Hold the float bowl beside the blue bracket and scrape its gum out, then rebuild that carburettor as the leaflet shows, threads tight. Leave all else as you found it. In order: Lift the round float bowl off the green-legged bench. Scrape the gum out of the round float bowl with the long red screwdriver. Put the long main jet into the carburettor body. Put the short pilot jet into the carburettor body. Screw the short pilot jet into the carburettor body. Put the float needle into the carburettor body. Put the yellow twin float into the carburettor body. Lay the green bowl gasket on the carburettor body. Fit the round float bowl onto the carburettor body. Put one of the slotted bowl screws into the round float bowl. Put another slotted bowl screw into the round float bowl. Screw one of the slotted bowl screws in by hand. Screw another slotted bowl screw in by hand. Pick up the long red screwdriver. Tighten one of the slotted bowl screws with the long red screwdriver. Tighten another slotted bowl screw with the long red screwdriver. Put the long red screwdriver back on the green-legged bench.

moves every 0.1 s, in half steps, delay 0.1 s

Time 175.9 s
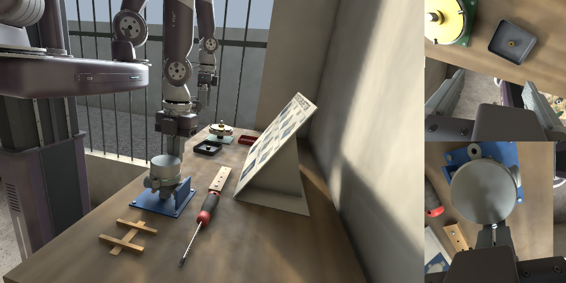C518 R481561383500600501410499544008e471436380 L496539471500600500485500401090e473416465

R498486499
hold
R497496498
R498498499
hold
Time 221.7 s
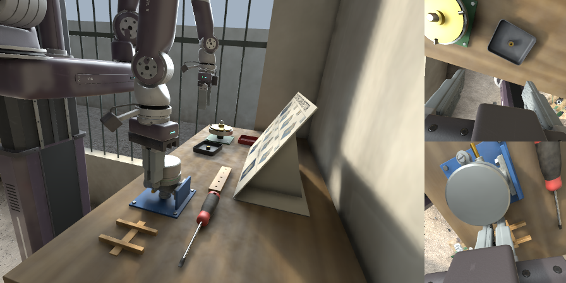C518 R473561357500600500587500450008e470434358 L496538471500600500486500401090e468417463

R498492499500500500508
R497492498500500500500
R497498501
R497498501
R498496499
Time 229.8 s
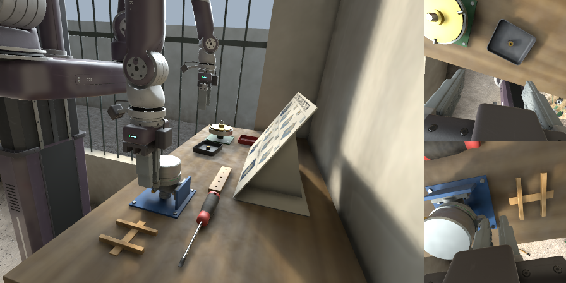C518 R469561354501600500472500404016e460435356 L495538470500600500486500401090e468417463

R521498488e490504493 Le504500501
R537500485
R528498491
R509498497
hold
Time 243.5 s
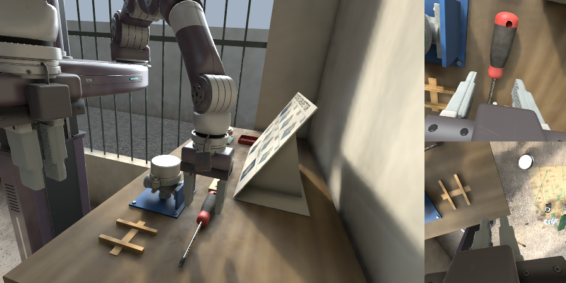C518 R449539312500600501459501409016e431418333 L502572349500600500596500471056e474467390

L502538511
L500530507
L499520504
L498512503
L499504502
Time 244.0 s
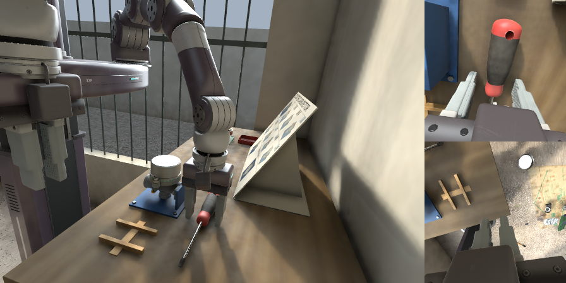C518 R449539312500600501459501409016e431418333 L503579350500600500595500470056e474473390

hold
hold
R499498502 L499498502500500500460
L499498502500500500460
L499498502500500500460
L499498502498500499473
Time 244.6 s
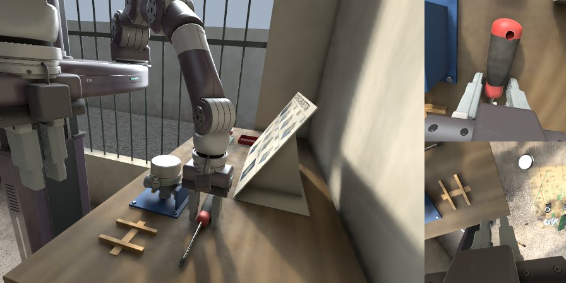C518 R449539312500600501459501409016e431418332 L503580350500600501595500470027e474474390

hold
L498498503500500500500
hold
hold
hold
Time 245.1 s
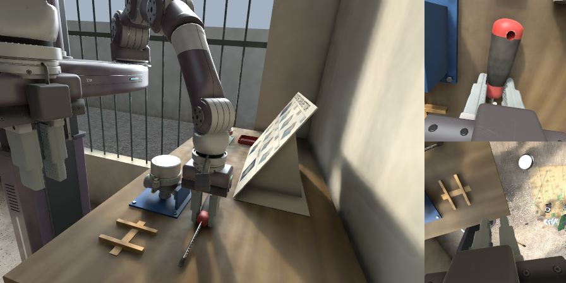C518 R449539312500600501459501409016e431418332 L503580350500600500595500470027e474473390

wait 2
L499498502
Le503496495
Re505498496 Le507488490
R501498503498502499540 L499496502
R505494506498504499500 L499492502
R510488514501506498500e494498515 L501486503498502499500
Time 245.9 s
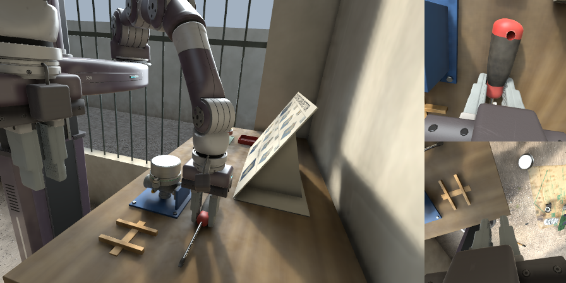C518 R449539312500600500458500409040e432417333 L503580350500600500595500470027e475471389

R516484519501512498500e496494519 L501478503495508497500
R523478523501520498500e500492522 L500470500491518492500
R533474530502528497500 L502458497483532483500
R538470536505532496500 L504452498475546476500
R543466540505534496500 L505438496472558466500
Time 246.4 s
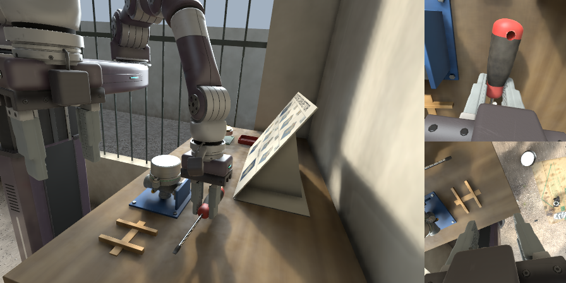C518 R456534318502600501443502418056e431414339 L504572349509599489588487453027e474458391

R543466540504532498500 L503434495473562462500
R532474532506526499500 L502446497480548466500
R521480522504518498500 L506460499488530472500
R517484517504514498500 L504464498491524474500
R516486516503512499500 L502466501492524477500
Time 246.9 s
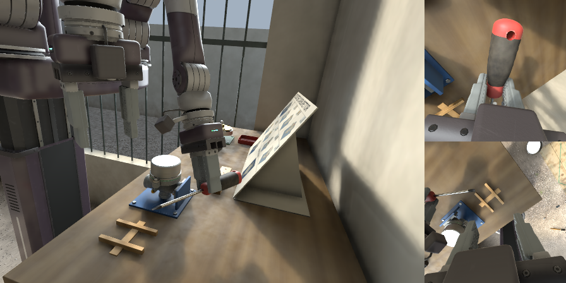C518 R465527326504600504425505435056e432411345 L505558348527589463552454428027e470445396

R517484517503514499500 L500464500492526477500
R527478528504522501500 L502444501489538460500
R539468539506532499500 L503416499486552439500
R545462544507538500500 L501402498484562435500
R547462545509540501500 L498402499483570440500
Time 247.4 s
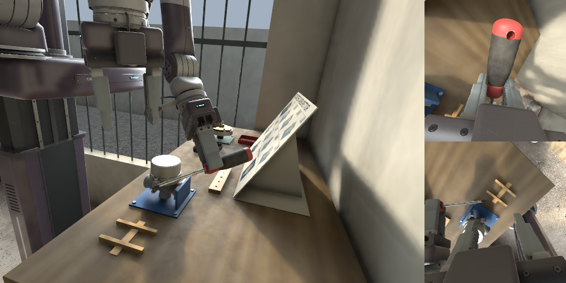C518 R473521333505600507412507453056e433409349 L505542347541570442500436423027e467436403

R550464544508540503500 L493406500486578444500
R550464544508540503500 L489414505488582448500
R547462545508542503500 L486432513486582446500
R545462544509542504500 L484454520483580444500
R543464540509542504500 L481486528479576442500
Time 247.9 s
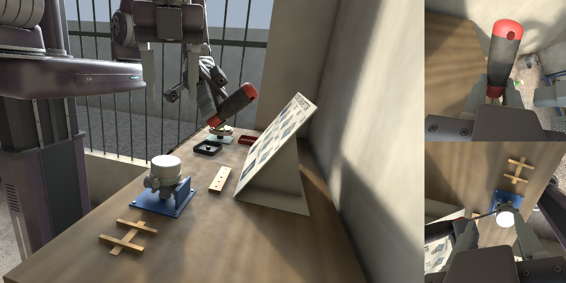C518 R487511344505599512401506491056e435408353 L503520349515543411422450463027e476432417

R540468537509542504500 L481512531475572441500
R534474531507538505500 L484532530473562447500
R536472522504530501500 L477548526478552455500
R529476515504522498500 L479544520483538464500
R520482509502514497500 L484534513490524476500
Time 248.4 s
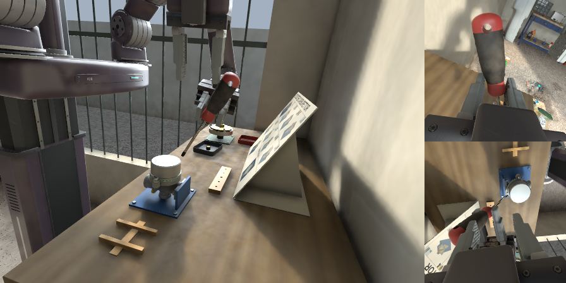C518 R495505353502599516403498523054e439408355 L500525355478524405402491520031e490449422

R512484504501508496500 L488522506493512485500
L496506502498504492500
R499498502 L499500502
hold
hold
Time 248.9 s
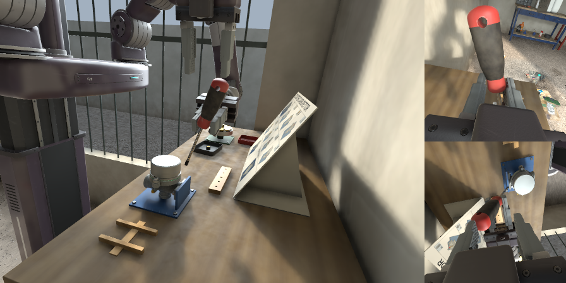C518 R498503353505598517404500528056e439408356 L498529356473523407404500528028e492452422

L499498502498500499500
hold
R497498501
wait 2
L500500500499502494500
L500500500498502489500
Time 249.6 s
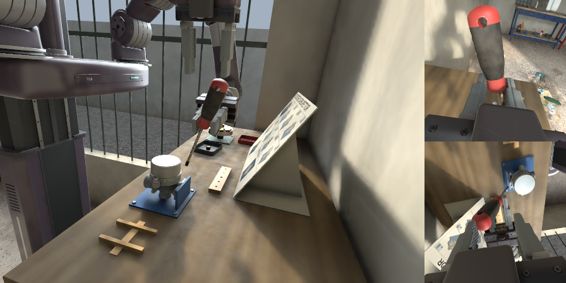C518 R498503353505598517404500528056e439408356 L498529356473523407404501528028e492452422

L501500503496504481500
R497498501 L502498504494504474500
L502498504493504471500
L502500504493506471500
L502500504494504477500
